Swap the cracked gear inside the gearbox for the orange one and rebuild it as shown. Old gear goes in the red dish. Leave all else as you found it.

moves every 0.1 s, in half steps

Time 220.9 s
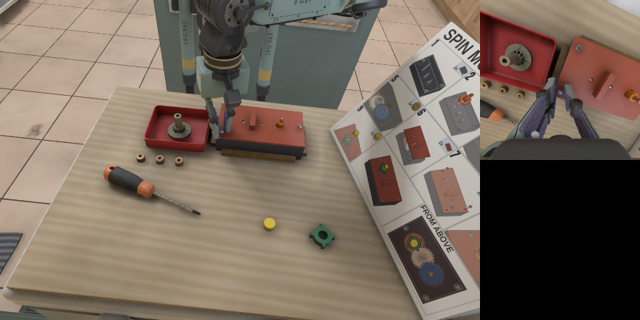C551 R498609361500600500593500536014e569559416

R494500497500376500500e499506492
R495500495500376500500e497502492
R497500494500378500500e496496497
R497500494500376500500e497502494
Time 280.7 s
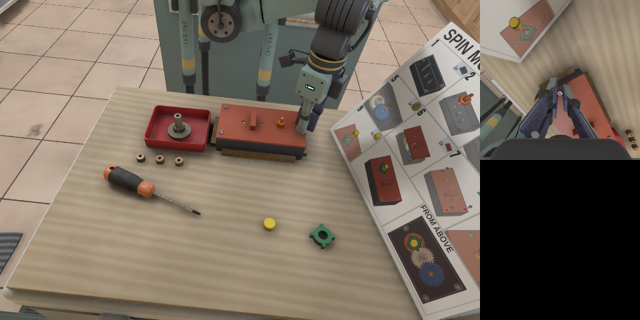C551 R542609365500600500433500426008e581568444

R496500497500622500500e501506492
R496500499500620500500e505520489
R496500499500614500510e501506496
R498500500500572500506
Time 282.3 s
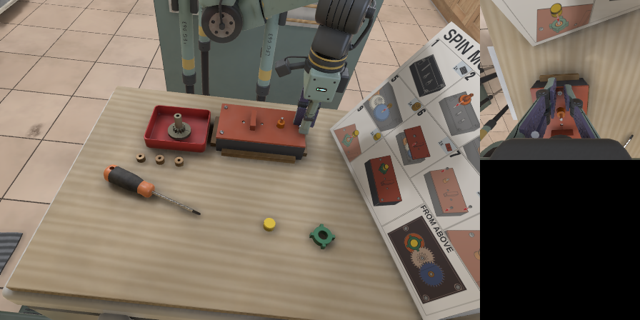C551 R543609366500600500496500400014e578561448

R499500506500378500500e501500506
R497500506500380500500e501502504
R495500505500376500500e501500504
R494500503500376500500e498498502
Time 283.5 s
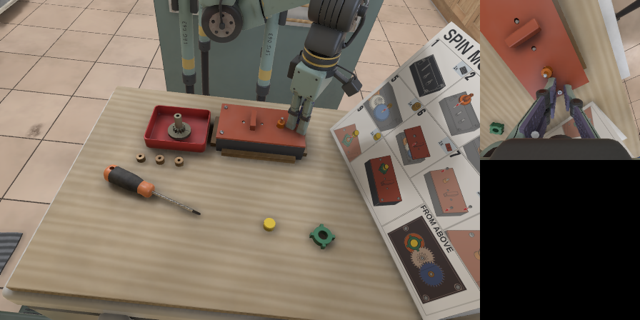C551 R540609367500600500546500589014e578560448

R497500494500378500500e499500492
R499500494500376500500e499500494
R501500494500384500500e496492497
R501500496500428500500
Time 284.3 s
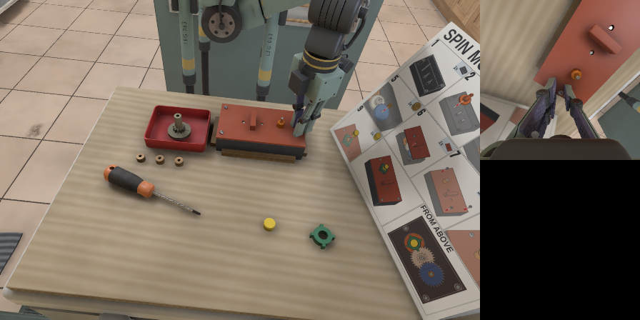C551 R540609365500600500450500587014e577559447

R498500500502500500486
R498500500
hold
hold
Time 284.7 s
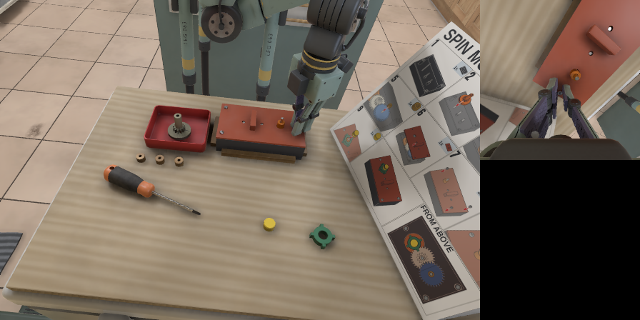C551 R540609365500600501450500587009e577559446

hold
hold
R500500500500508500500
R500500502500550500500
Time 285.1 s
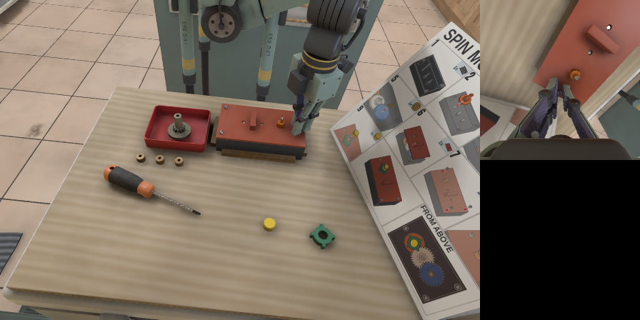C551 R540609365500600501452500588008e577559446

R499500506498596500500
R499500506498616502500
R501500506500622502500e511532494
R503500506500622500500e506518497
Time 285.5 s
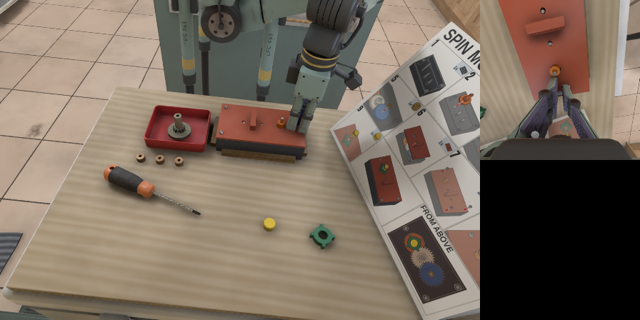C551 R540609366500600500527500596008e580567445

R505500505500624500500e503506504
R504500503500620500500e501500504
R504500501500620500500e501500504
R506500501500624500500e501500504
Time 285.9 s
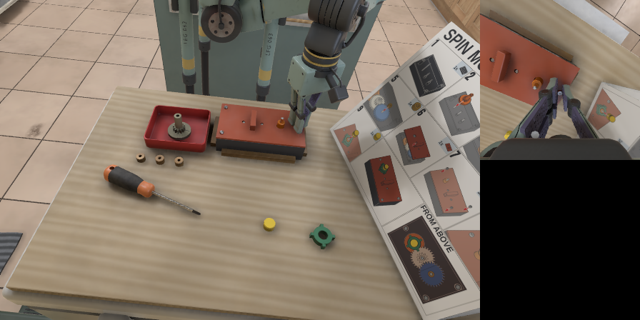C551 R541609367500600500596500527008e581568445

R506500499500624500500e502506502
R506500497500620500500e500500502
R506500497500622500500e500500500
R505500495500624500500e500500500
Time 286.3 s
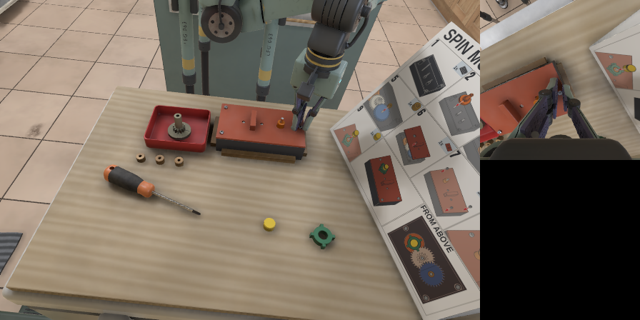C551 R542609367500600500582500443008e581569446

R503500496500626502500e500498500
R503500494500624502500e500498498
R501500494498622500500e498494500
R499500494498624500500e498494498
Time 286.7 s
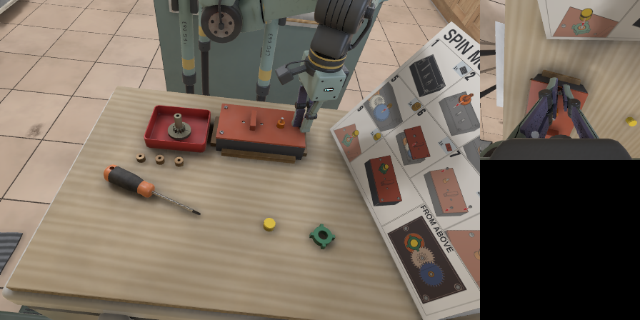C551 R543609366500600500505500400008e581568445

R497500494500624500500e499500494
R497500494500622500500e501506490
R495500495500622502500e501506492
R494500497500624502500e497494494
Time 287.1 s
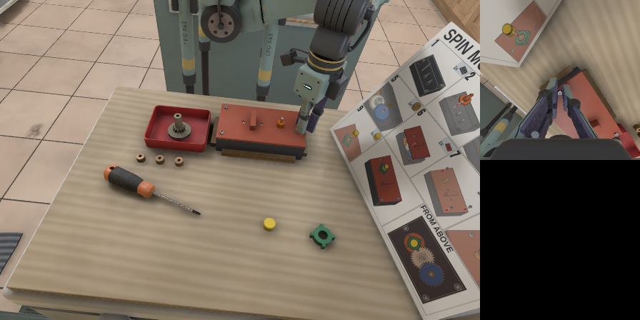C551 R542609365500600500426500433008e581568444

R494500497500624500500e501504494
R494500499500624500500e503510492
R494500499500614500510e501506496
R496500501500574500506
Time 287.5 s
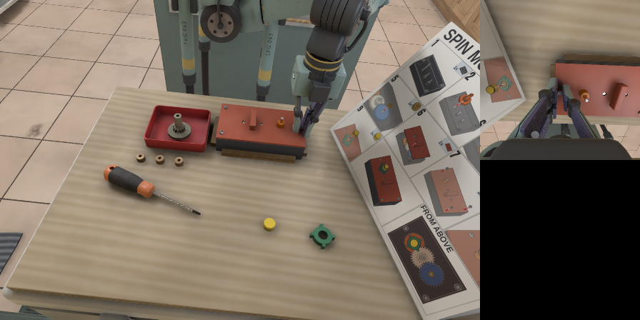C551 R541609364500600500401500511010e581569442

hold
R500500500500504502500
R500500500500492502500
R502500500500450500500
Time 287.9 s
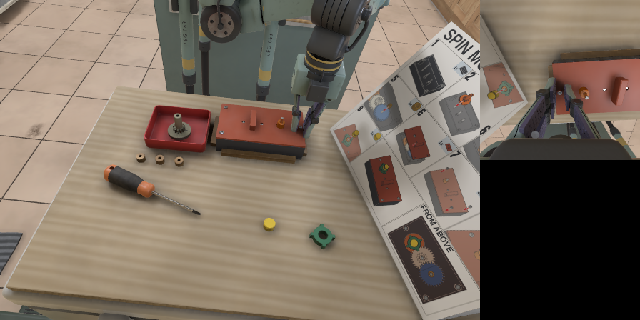C551 R541609364499600500400499510014e581570442

R506500501500404498500e489458520
R506500501500382500500
R506500503500376500500e489464520
R506500503500378500500e492478513
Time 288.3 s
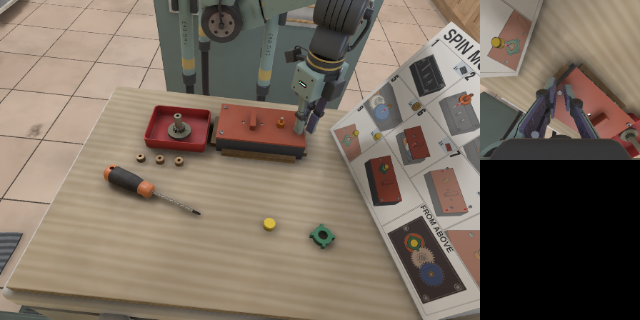C551 R542609365500600500427500431014e579562446

R505500505500378500500e499496508
R503500506500378500500e503506506
R501500506500376500500e501502506
R499500506500376500500e501502506
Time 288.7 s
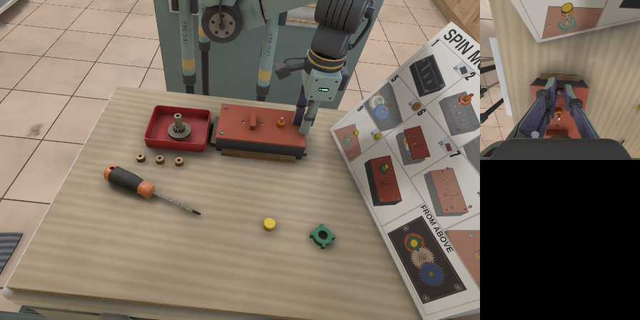C551 R543609366500600500507500400014e578561448

R499500506500378500500e499494508
R499500506500376500500e501500506
R497500504500376500500e502504502
R494500503500376500500e500502498
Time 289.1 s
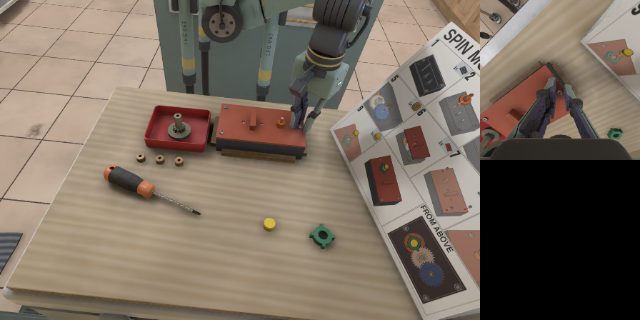C551 R542609367500600500583500444014e579561449

R494500503500376500500e500502498
R494500503500376500500e500500498
R494500501500378500500e498496498
R494500499500378500500e499502494
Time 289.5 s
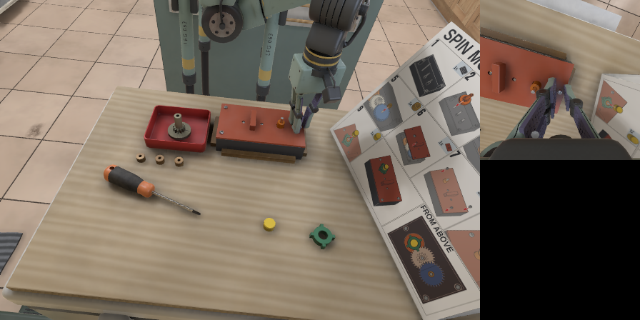C551 R541609367500600500595500531014e578561449

R494500497500378500500e499498494
R495500495500378500500e497494494
R495500495500380500500e501502492
R497500494500376500500e503508492
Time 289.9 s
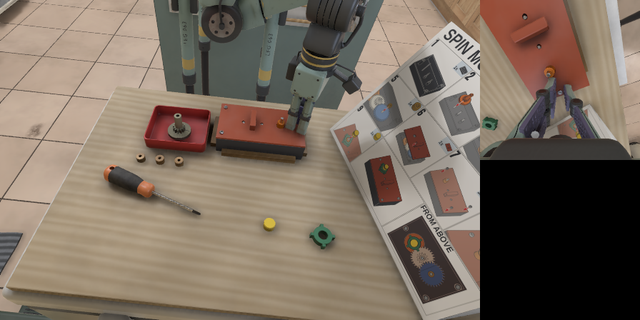C551 R540609366500600500536500593014e578561447

R499500494500376500500e499500494
R501502494500378500500e499500494
R501500494500386500500e497494496
R501500496500426500500
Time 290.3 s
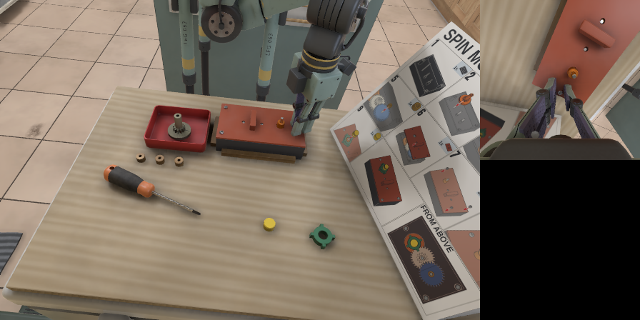C551 R540609365500600500455500589014e578560446

R500500498500472500500
hold
hold
R500500502500500500486
hold
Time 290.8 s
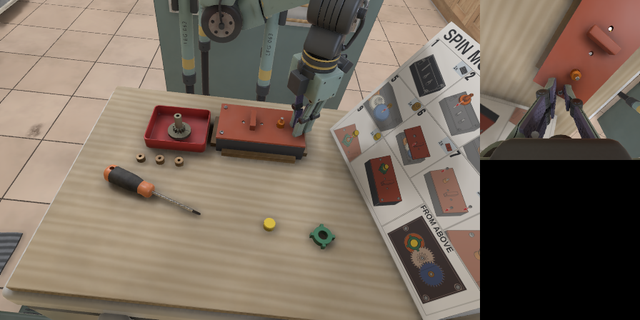C551 R540609365500600500450500587014e578559446

R500500500
hold
hold
hold
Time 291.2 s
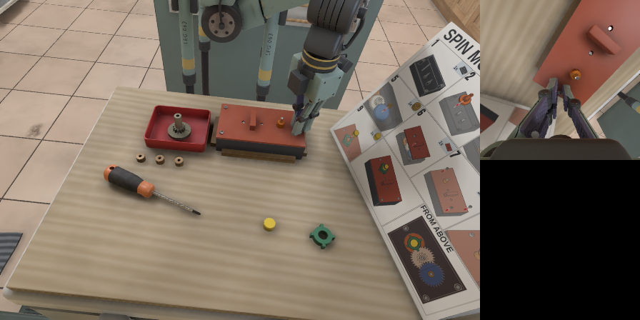C551 R540609365500600500450500587008e578559446

R500500500500508500500
R500500502500550500500
R499500504500592500500
R501500506500614502500
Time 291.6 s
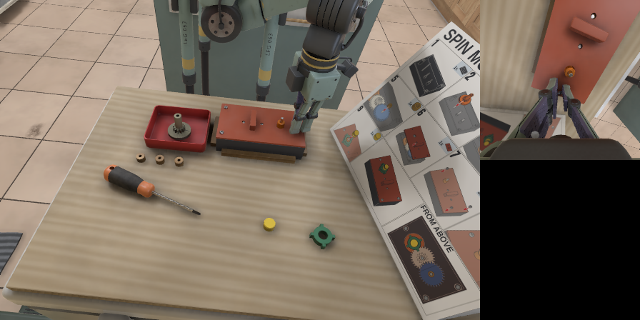C551 R540609365500600500472500596008e579563445

R501500506500618502500e513538492
R503500506500620500500e508524497
R503500506500618500500e501502506
R504500503500618500500e497490508
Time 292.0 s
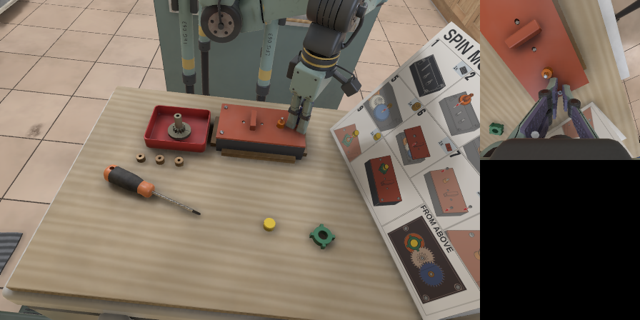C551 R540609367500600500556500583008e581568445

R504500503500616500500e499494508
R506500501500616500500e501498508
R506500501500620500500e503506504
R506500499500618500500e501500504
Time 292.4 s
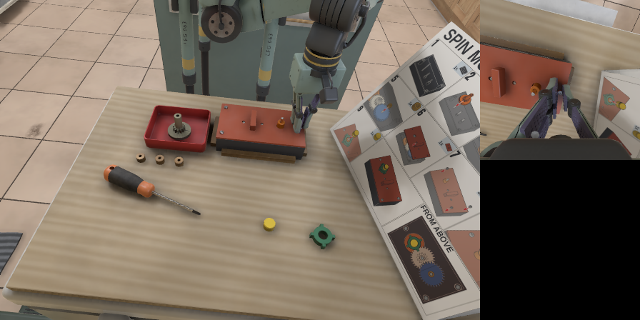C551 R541609367500600500600500501008e581568446

R506500499500618500500e500500502
R506500497498618502500e500500502
R505500495500620502500e500498502
R505500495500620500500e499500496
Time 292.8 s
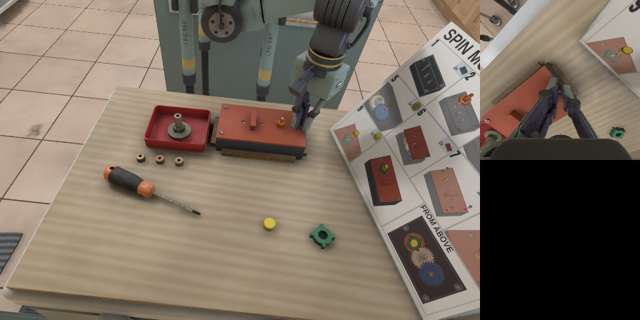C551 R542609367499600500566501425008e581568446

R503500494500620500500e501504494
R501500494498616500500e501508492
R501500494498610500500e498494498
R499500496500572500500e494482501
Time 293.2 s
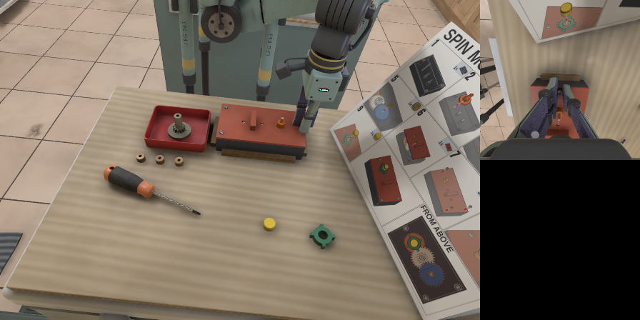C551 R543609366499600500486500401008e581568445

R500500498500526500500
hold
hold
R500500498500516500500
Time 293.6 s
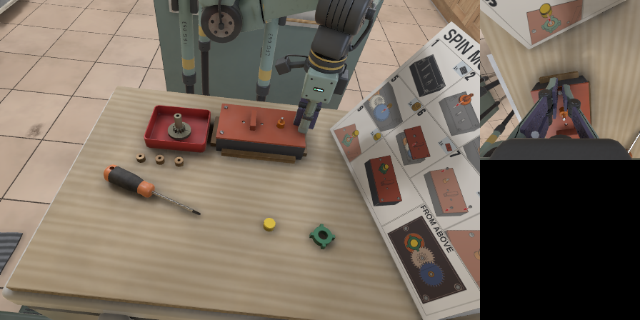C551 R543609365500600500474500403008e580567445

R500500498500532500500
R500500498500538500500
R500500498500538500500
R500500500500486500500
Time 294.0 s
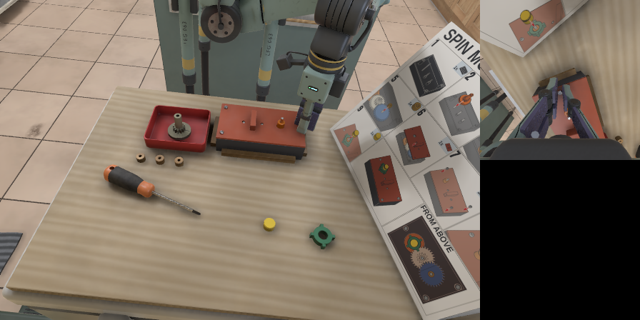C551 R543609365500600500451500413008e581570444

hold
hold
R500500500
hold
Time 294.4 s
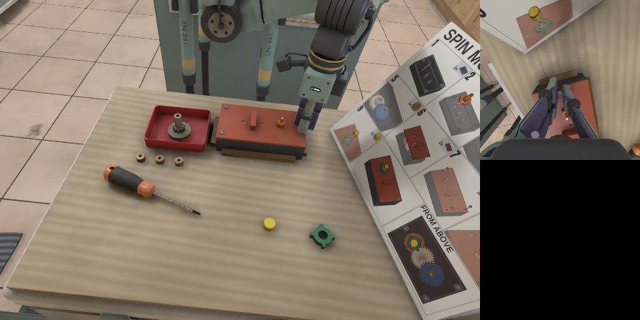C551 R543609365500600500463500407008e581568444

R500500500500508500500
R500500498500524500500
R500500498498536500500e500500502
R500500498498540500500e495482509
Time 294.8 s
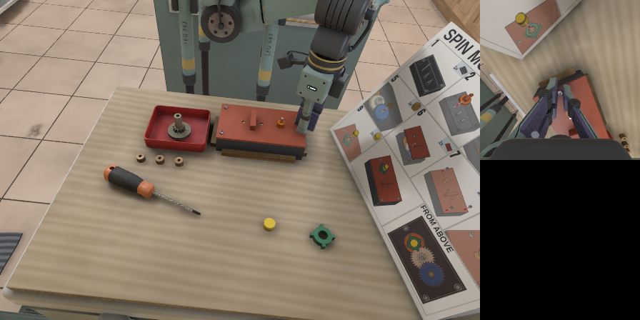C551 R543609365500600500446500416008e581569444

R500500498500530500500
R500500498500516500500
hold
hold
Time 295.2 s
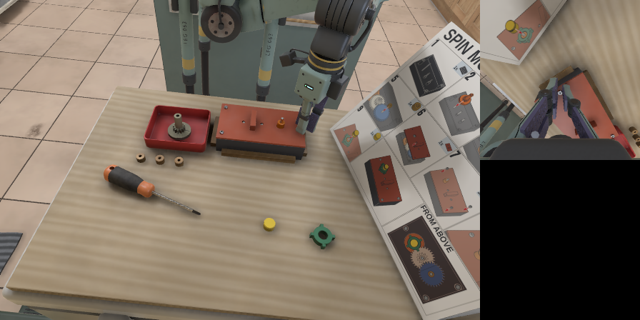C551 R543609365500600500438500422008e581568444

R500500500500500500510
R500500500500500500508
hold
hold
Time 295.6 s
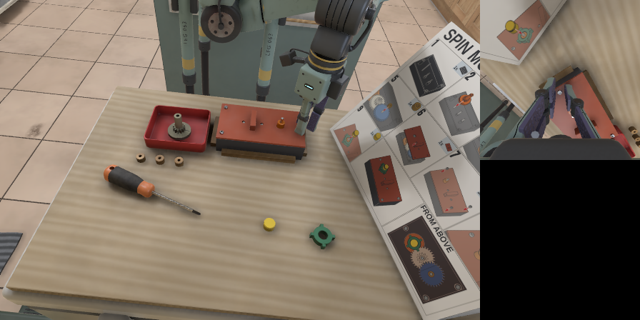C551 R543609365499600500438500422016e581568444

hold
hold
R500478500
R500456498500500498532
R500444486500502498500
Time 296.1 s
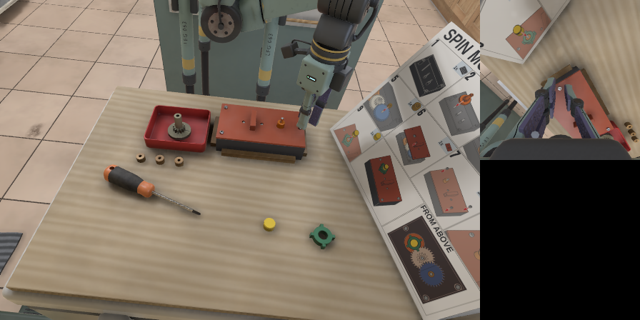C551 R543603364500600500438500422017e580565444

R502448469500504500500e484468470
R504466437500506500500
R506486406500508500500
R505502388500510500500
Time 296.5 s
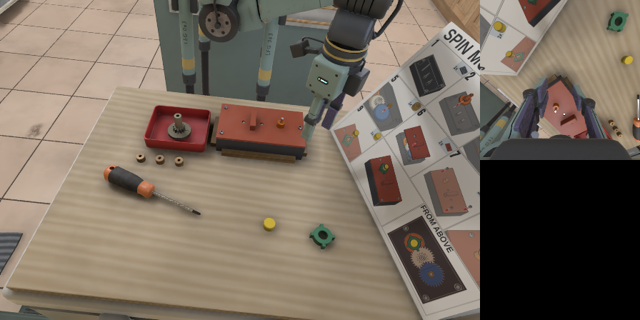C551 R543596349499600501434500425048e576561432

R507512388500510498500
R505520386498510498500
R505524388498510498500
R505530390498510498500
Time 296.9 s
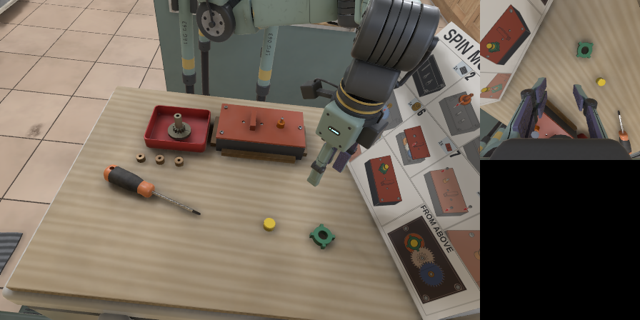C551 R545600326500600501428501430048e568563412

R506536396498510498500
R505540415498508498500
R505538433496506499500
R504536455496506499500
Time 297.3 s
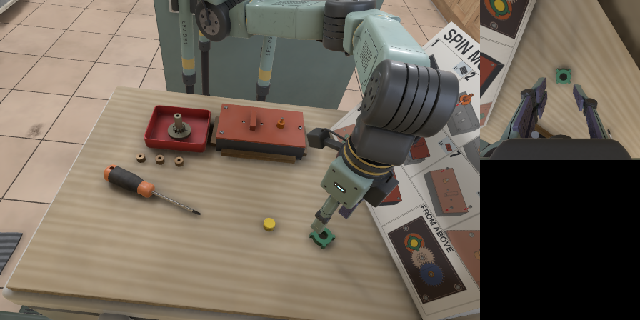C551 R546608309500600501425500434048e559568396

R501528478
R501516492
R502506498
R500502500500500500500
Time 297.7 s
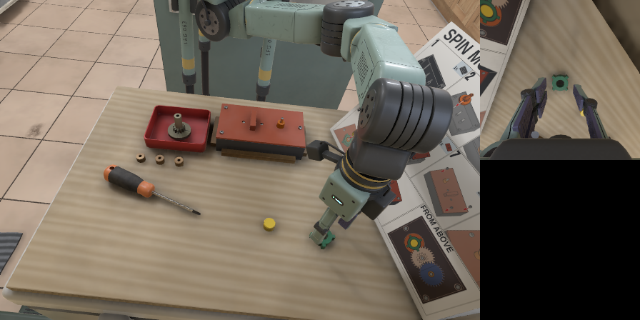C551 R546611307500600500424500435048e558570394

hold
R500500500
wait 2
R500518500
R500534502
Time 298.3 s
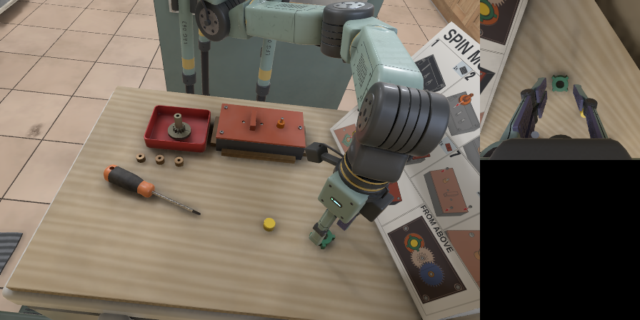C551 R546613307500600500424500435048e559571394

R500540502500502500500
R500530500
R500518500
hold
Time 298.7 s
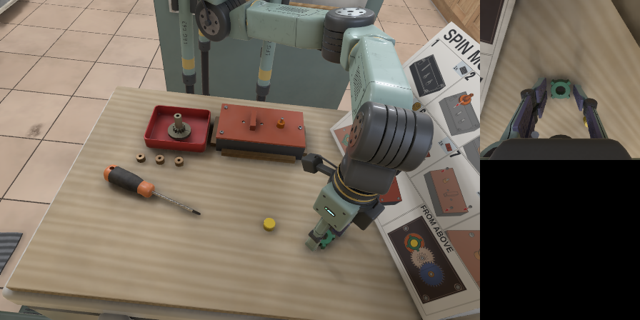C551 R546619307500600500423500436048e560574395

hold
R500500500500500500481
hold
hold
hold
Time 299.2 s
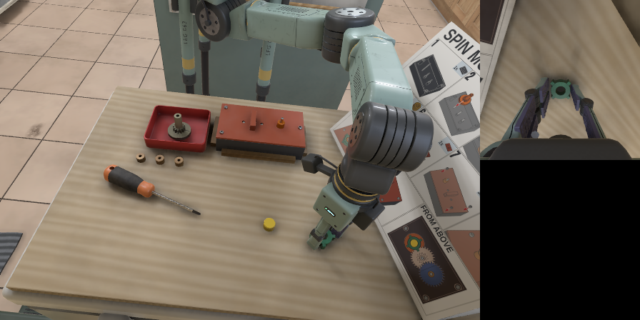C551 R546619307500600500423500436035e561574395

hold
hold
hold
R500500500500500500493
R500500500500500500504
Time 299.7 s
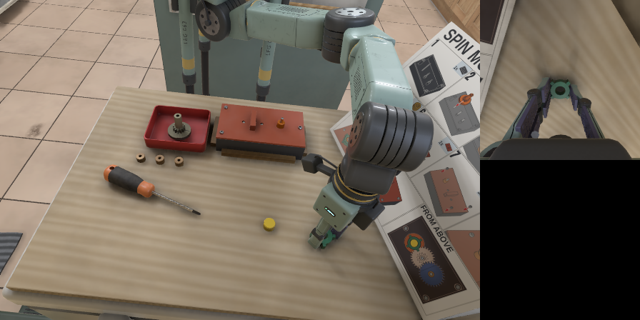C551 R546619307500600500423500436034e561574395

hold
hold
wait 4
R499476506
R496454517
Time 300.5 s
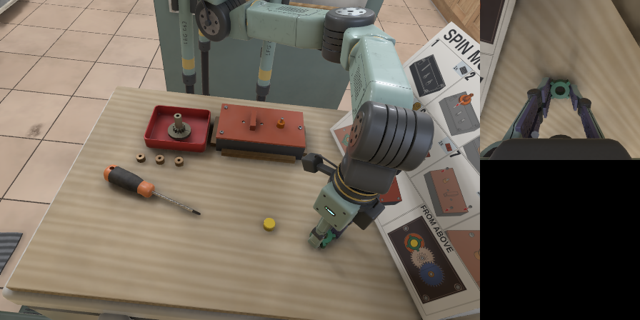C551 R546617308500600500423500436034e560573395

R490440544
R483442569
R479446586
R476454594
